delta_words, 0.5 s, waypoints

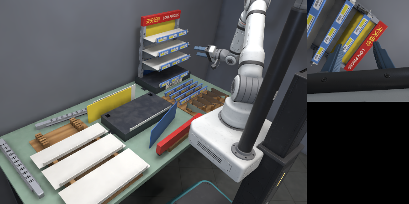R 319 560 1400, -79 13 59, -46 -76 -45, 54. Base. Camera 937, 5 57 82, 100 -8 0

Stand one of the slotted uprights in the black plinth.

R left 3 up 1 near 1 ccw 1 B501496613
